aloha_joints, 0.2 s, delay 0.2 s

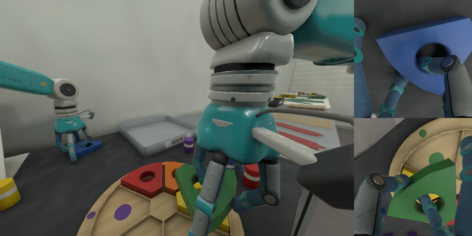R joints 81 37 -72 128 85 -91 61, 292 -79 99, -1 0 -100, 70 72 0, 18, tips 0 -16 122, 76 0 122, 0 16 122, -76 0 122. L joints 80 49 -90 58 -79 71 -36, 588 341 15, 0 0 -100, 50 -86 0, 18, tips 0 16 122, 76 0 121, 0 -15 122, -75 0 122. Torso joints 403. Base. Camera 171 -6 243, 96 -6 -27, -7 -100 0
[1.393, 0.853, -1.579, 1.017, -1.380, 1.239, -0.633, 0.14, 0.000, 0.016, 0.122, 0.076, 0.000, 0.121, 0.000, -0.015, 0.122, -0.075, 0.000, 0.122, 1.416, 0.639, -1.261, 2.239, 1.490, -1.585, 1.068, 0.14, 0.000, -0.016, 0.122, 0.076, 0.000, 0.122, 0.000, 0.016, 0.122, -0.076, 0.000, 0.122, 0.403, 0.000, 0.000, 0.000]

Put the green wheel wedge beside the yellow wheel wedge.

[1.393, 0.855, -1.579, 1.020, -1.380, 1.239, -0.632, 0.02, 0.000, 0.008, 0.118, 0.076, 0.000, 0.121, 0.000, -0.005, 0.117, -0.075, 0.000, 0.122, 1.420, 0.518, -1.288, 2.240, 1.452, -1.596, 1.381, 0.03, 0.000, -0.009, 0.119, 0.076, 0.000, 0.122, 0.000, 0.004, 0.117, -0.076, 0.000, 0.122, 0.403, 0.000, 0.000, 0.000]
